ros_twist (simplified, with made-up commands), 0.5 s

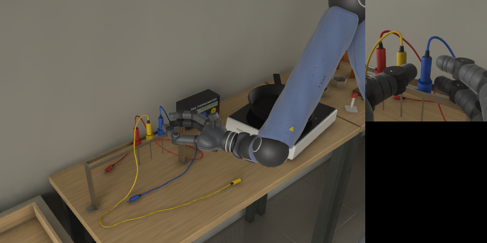R 731 -13 1065, 100 9 0, 9 -100 2, 23, tips 0 -23 177, 15 22 178, -15 22 179. Base. Camera 127 800 1727, 48 -69 -54, -83 -56 -1

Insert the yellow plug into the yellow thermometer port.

twist: {linear: {x: -0.029, y: -0.009, z: 0.000}, angular: {x: -0.05, y: 0.06, z: 0.00}}
gripper: {position: 0.023}
thumb: {thumb_x: 0.000, thumb_y: 0.000, thumb_z: 0.000}
index: {index_x: 0.000, index_y: 0.000, index_z: 0.000}
middle: {middle_x: 0.000, middle_y: 0.000, middle_z: 0.000}
cmd_vel: {linear: {x: 0.000, y: 0.000}, angular: {z: 0.000}}
